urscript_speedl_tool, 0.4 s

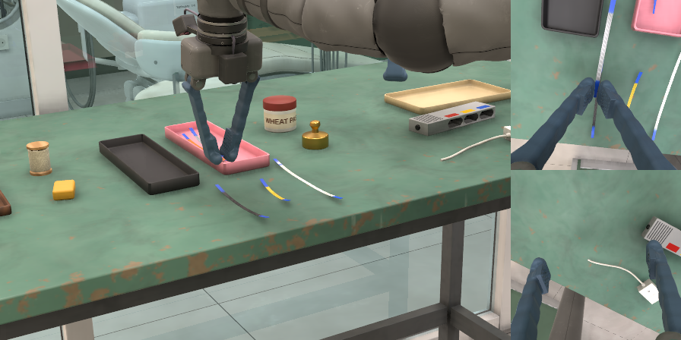R 218 284 1288, 0 100 0, 34 0 94, 124. L -60 359 1110, -6 99 13, 90 0 44, 5. Camera 429, -1 33 94, 100 4 0

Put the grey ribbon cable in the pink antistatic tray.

speedl(in_tool([0.000, 0.000, 0.000, 0.00, 0.00, 0.00]), a=5) # right
rq_move(0) # right
speedl(in_tool([0.166, 0.119, 0.055, 0.03, 0.41, -0.09]), a=5) # left
rq_move(241) # left
